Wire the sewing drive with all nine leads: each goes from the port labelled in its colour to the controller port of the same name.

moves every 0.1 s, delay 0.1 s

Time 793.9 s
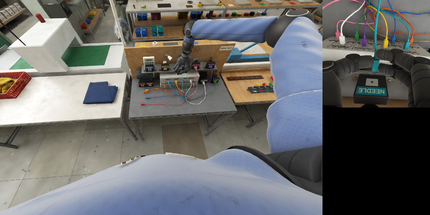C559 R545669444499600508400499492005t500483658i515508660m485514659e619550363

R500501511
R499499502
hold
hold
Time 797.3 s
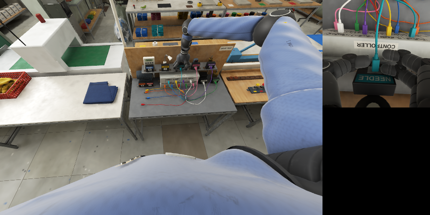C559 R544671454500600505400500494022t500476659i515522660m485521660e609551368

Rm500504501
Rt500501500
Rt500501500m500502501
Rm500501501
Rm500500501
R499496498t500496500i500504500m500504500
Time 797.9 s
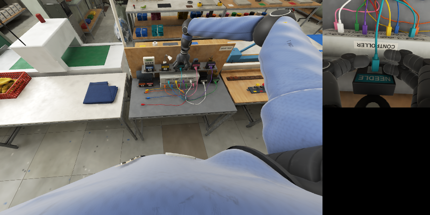C559 R544671454500600505400500494025t500476659i515523660m485525660e609551368

R498487494
R495478488500500499500t500496500m500504500e500478500
R485479478m500500499e499477500
R472485468501499500500e501488499
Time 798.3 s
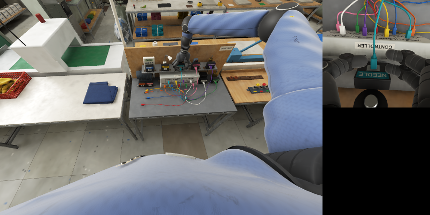C559 R543665450500600506400501494033t500472659i515526660m485529661e610546367

R463497465501498500500m500498500
R458504469m500499500
R455512472500498500500
R455516475501498500500
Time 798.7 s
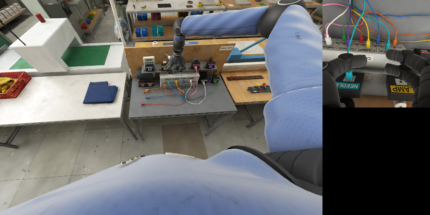C559 R526665437500600508400501491033t500471659i515527660m485527660e609543368

R455519475501498501500e477514510
R456521477501498501500
R456523478501498501500
R457527478501498500500
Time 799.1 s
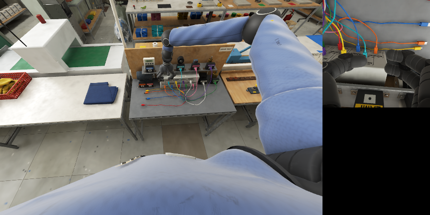C559 R507676426500600509401501488033t500471659i515527660m485527660e599550372

R459527481502498500500e470520508
R460529481e470522506
R461530482501499501500e471529504
R462532483502498501500e471533502
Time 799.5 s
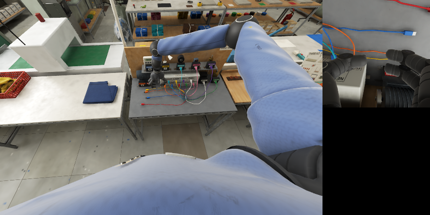C559 R489687418499599511401501486033t500471659i515527660m485527660e585558375

R465538483502498501500
R469538486502498501500
R477534490
R485529493501499500500
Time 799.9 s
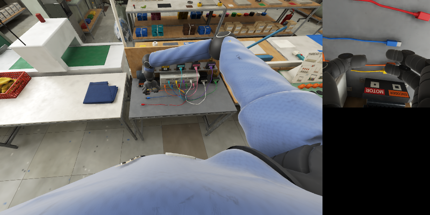C559 R475704412498599512401500483033t500471659i515527660m485527660e572572376

R493516496
hold
hold
R500499498
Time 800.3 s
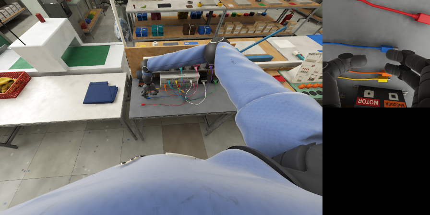C559 R472711411498599513401501483033t500471659i515527660m485527660e568578375

hold
hold
R499507496500503500500t500501500i500499500
R498515493501505500500t500506497i500495498m500495498
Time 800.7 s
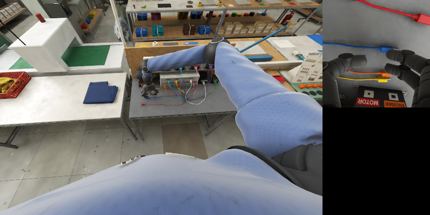C559 R472711411498599513401500483033t500471659i515527660m485527660e568578375

R498516494501504500500t500503500i500496500m500497500
R499511497t500505498i500496498m500496499e496507499
R500506497t500511495i500491496m500491496
R500501495t500499500i500499500m500499500
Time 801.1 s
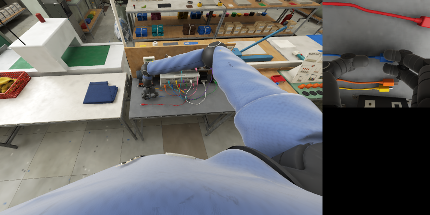C559 R472717409499599514401500488024t500477657i515522659m485523659e567582374

R501499489t500504499i500495499m500495499
R503499482t500495504i500504503m500503503
R503499477
R503499476m500504503
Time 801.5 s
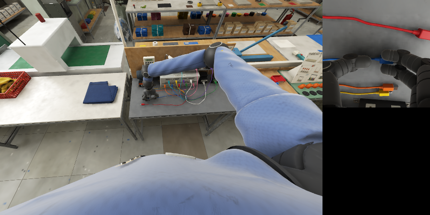C559 R473717403499599514401500488018t500479657i515519659m485520658e569582374

R502500477m500504503
R502500480
R501500487m500504502e501499500
Re499499500
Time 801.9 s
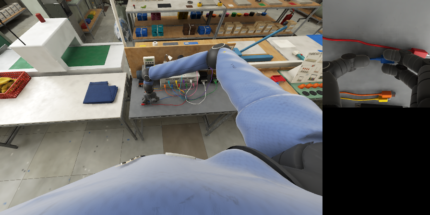C559 R474717395498599514401500488023t500476659i515522660m485522660e572584373

hold
hold
R500498499t500499500i500501500m500502502
R500489500t500495500i500506500m500507501
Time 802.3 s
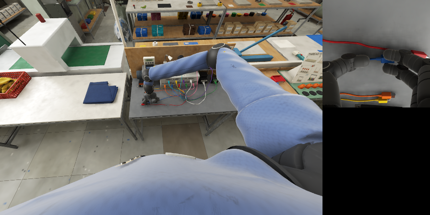C559 R474717394498599514401500488024t500476659i515522660m485524660e572583373

R498478504i500507500m500507501
R495471516t500497500i500504500m500503499
R491471529500499500500m500499499
R489477540500498500500e486483505
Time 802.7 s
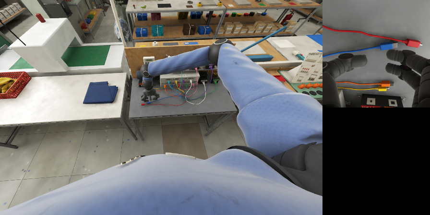C559 R473708399498599514401500488034t500472659i515528660m485529661e573579374

R488487545m500498499e481488504
R488497547500499500500e474497503
R489506544500498500500
R491513533
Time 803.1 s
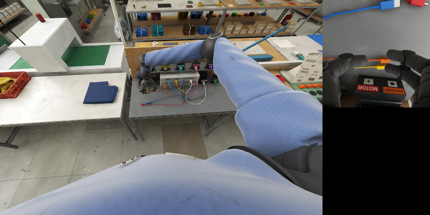C559 R469704419498599513401500485033t500472659i515528660m485527660e565573376

R495517521
R497511509
R499503501
hold
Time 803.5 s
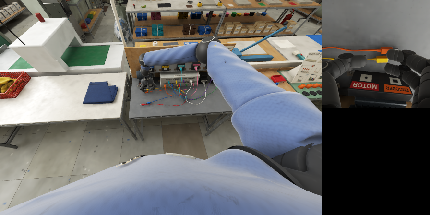C559 R467710428498599513401500485033t500472659i515528660m485527660e558577375

hold
R500508497501499500500t500504500i500496500m500496500
R501517496500498500500t500502499i500498499m500498499
R501517497t500509496i500492497m500493497
